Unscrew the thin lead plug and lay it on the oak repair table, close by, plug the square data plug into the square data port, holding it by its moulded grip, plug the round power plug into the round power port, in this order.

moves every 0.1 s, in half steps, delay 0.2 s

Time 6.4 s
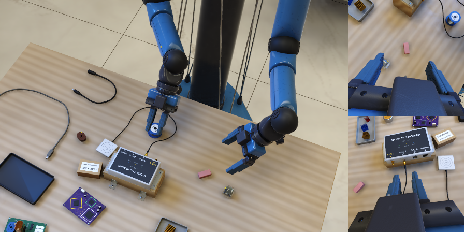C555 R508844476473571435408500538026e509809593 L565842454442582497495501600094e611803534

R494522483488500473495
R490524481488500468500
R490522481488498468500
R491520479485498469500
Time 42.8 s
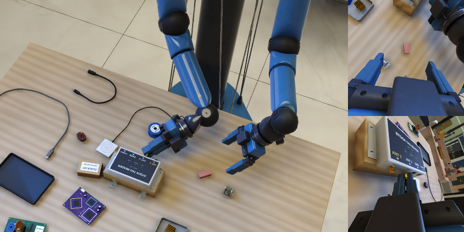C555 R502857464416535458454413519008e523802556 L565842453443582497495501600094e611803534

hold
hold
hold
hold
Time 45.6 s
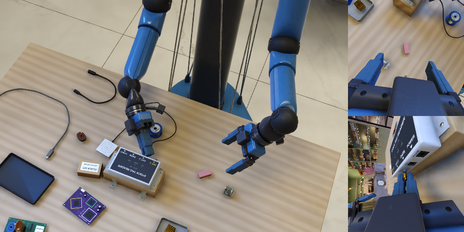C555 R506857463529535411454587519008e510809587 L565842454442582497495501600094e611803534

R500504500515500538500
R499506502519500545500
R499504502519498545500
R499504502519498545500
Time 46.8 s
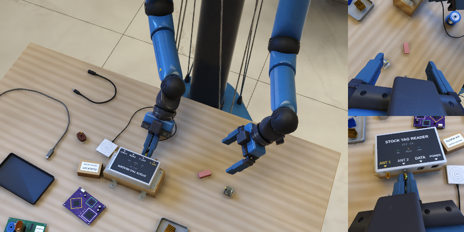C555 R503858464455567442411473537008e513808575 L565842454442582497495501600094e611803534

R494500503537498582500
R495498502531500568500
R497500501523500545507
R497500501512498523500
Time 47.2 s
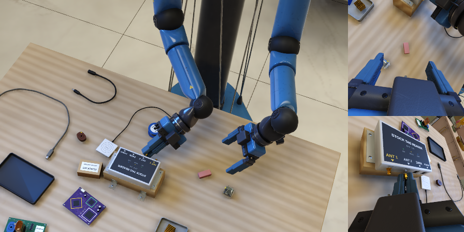C555 R502857464420542456445420524008e522804559 L565842454442582497495501600094e611803534

R499502502505498507500
hold
hold
hold
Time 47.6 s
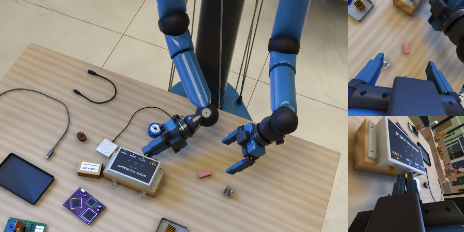C555 R502857464416535458454413519015e523802556 L565842454443582497495501600094e611803534

hold
R501500498494500485500
R501502498485500464500
R502506501476500441500
R504506500468500421500
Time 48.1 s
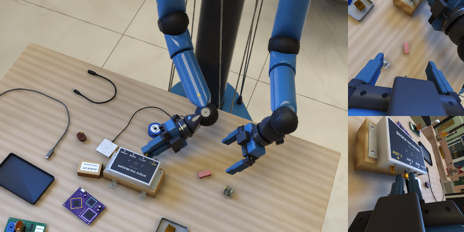C555 R502858464420541457447418522015e521804560 L565842453442582497495501600094e611803534

R505504498464500409500
R506502497461500405500
R509500496462500408500
R509498496466500422500
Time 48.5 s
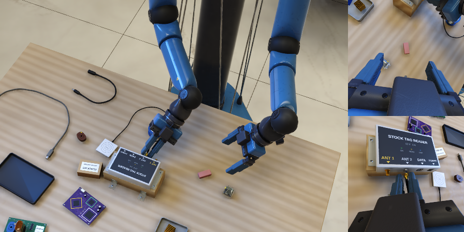C555 R503859464454568443411471536015e512808577 L565842454442582497495501600094e611803534

R506498497472500434500
R505498498474498440500
R505498498475500445500
R503498499480500450500
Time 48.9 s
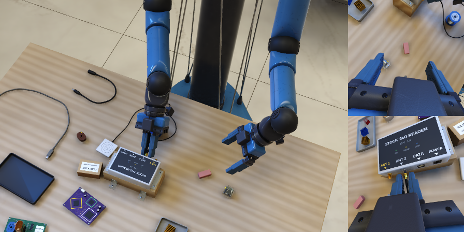C555 R505858463495567426413533536015e510809587 L565842454442582497495501600094e611803534

R504498500482500454500
R504496497482500454500
R504496497481500455500
R503494499480500457500
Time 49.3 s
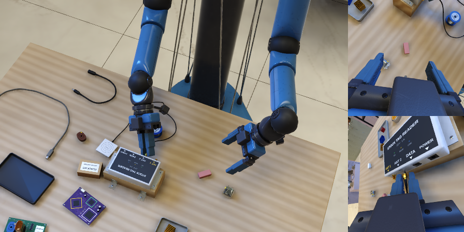C555 R505858463517552416432568528015e510809588 L565842454442582497495501600094e611803534

R502496501485500469491
R500496500494500485500
hold
hold
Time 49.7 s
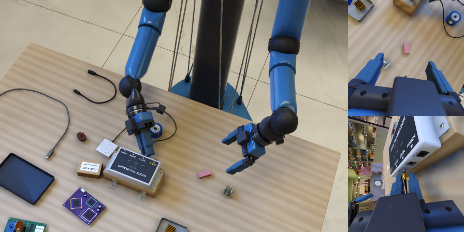C555 R505857463529535411453586519015e510809587 L565842454443582497495501600094e611803534

hold
hold
R502502501504500509500
R500504500511500526500
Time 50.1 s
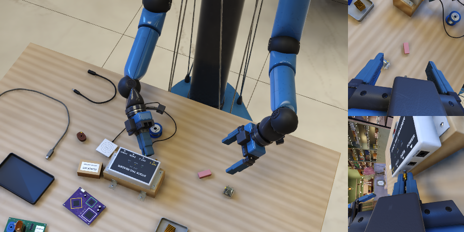C555 R506857463529535411454586519008e510809587 L565842454442582497495501600094e611803534

R499504502515498538500
R499504502517498544500
R499504502518500546500
R499504502518500546500
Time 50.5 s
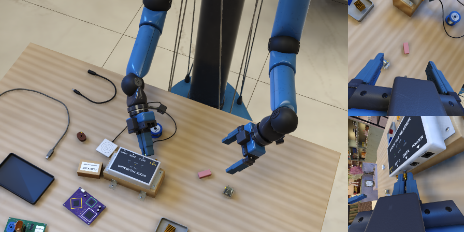C555 R505858463520549415436572526008e510809588 L565842454442582497495501600094e611803534

R499504502521498548500
R499504502523498554500
R496504503524498557500
R496506503528498566500
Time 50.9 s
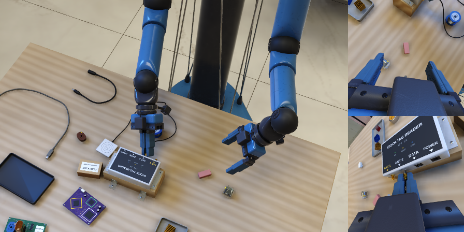C555 R504858463498565424415539536008e510809586 L565842454442582497495501600094e611803534

R494504503534498578500
R494504503536498584500
R494502503538498585500
R494500503538498585500
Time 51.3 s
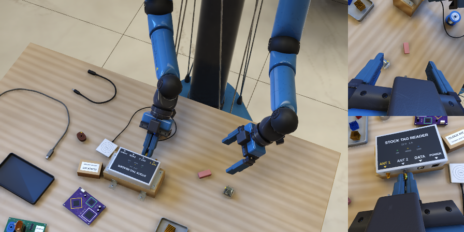C555 R503858464459569440410480538008e513808575 L565842454442582497495501600094e611803534

R494500503537498582500
R496498503529498564500
R497500501521498541500
R499500502513500521500
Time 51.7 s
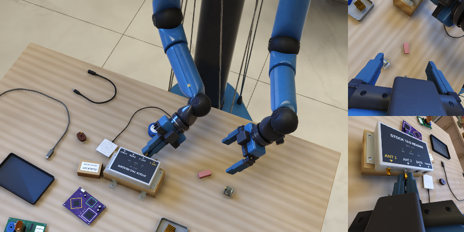C555 R502857464422544456442422525008e522803559 L565842454443582497495501600094e611803534

hold
hold
R499502502501498498507
hold
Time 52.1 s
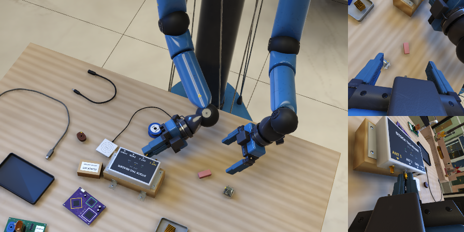C555 R502857464416535459454413519008e524802555 L565842454443582497495501600094e611803534

R500502500500500500500
hold
hold
R500500500494500483500
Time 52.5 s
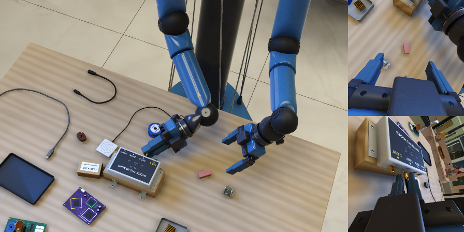C555 R502857464416535458454413519015e523802556 L565842454442582497495501600094e611803534

R500502500485500462500
R502506501475500438500
R504506500467500420500
R506504497464500409500
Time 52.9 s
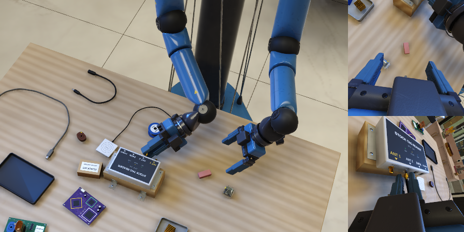C555 R502858464425548455437426525015e519805564 L565842453442582497495501600094e611803534

R509502496462500403500
R509498496461500410500
R506496497467500424500
R505498498472500434500
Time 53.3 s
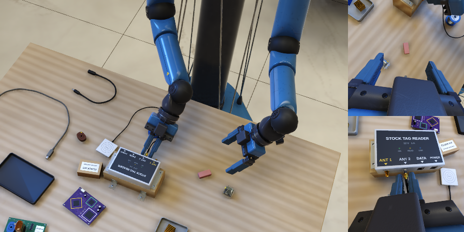C555 R504859464468571437408493538015e511809581 L565842454442582497495501600094e611803534

R505498498474500440500
R505498498477500446500
R505498498479498452500
R504498500481498453500
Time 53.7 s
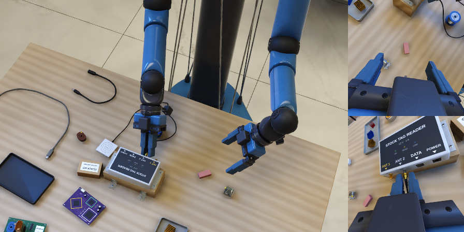C555 R505858463502563422418545534015e510809588 L565842454442582497495501600094e611803534

R503496499482500454500
R504496497481500455500
R504496497482500458491
R501496498487500470500
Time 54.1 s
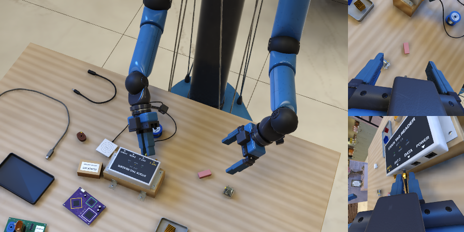C555 R505858463522546414439575525015e510809588 L565842454442582497495501600094e611803534

R500496500
hold
hold
R501502503504500509500
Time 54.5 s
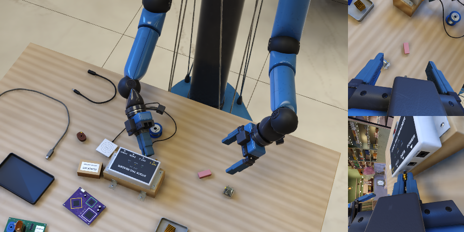C555 R506857462529535411453586519008e510809587 L565842454442582497495501600094e611803534

R501502503512500527500
R501504503517500539500
R501504503519500545500
R498504503518498546500
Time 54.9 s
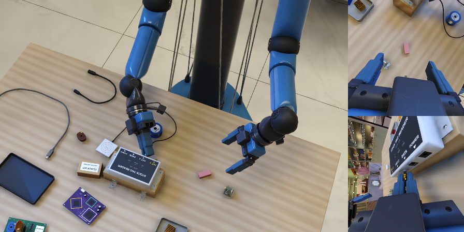C555 R505857463523544413442578524008e510809588 L565842454443582497495501600094e611803534

R498504503518498546500
R498504503520498550500
R498504503523498554500
R498504503525498557500
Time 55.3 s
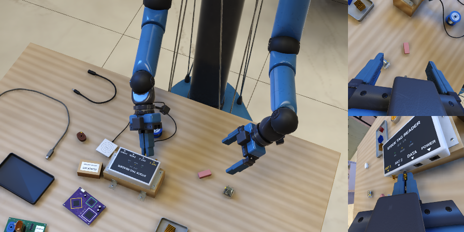C555 R505858463504562421419548533008e510809587 L565842453442582497495501600094e611803534

R495504504528498568500
R495504504533498580500
R494502503536500584500
R494500503536498584500
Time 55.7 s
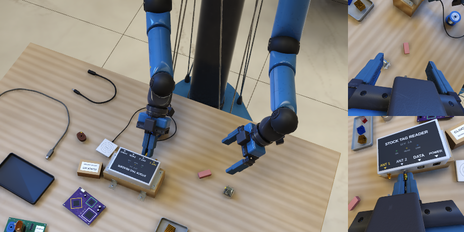C555 R503858463470570435408496538008e512808578 L565842454443582497495501600094e611803534

R494500503538498585500
R495498504535498581500
R496498503528498561500
R498498503521500541500
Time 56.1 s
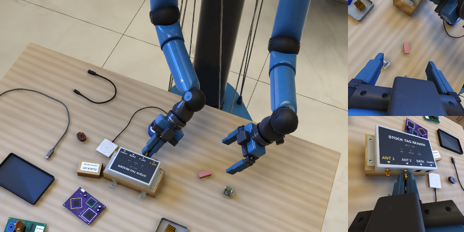C555 R502858464428551453433432529008e520805562 L565842454443582497495501600094e611803534

R499500502512500520500
hold
hold
R499502502500500500507
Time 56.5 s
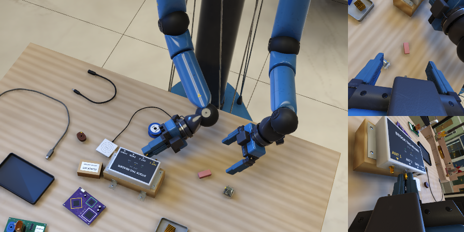C555 R502857464416535458454413519008e523802556 L565842453442582497495501600094e611803534

hold
hold
hold
R500500500500500496500
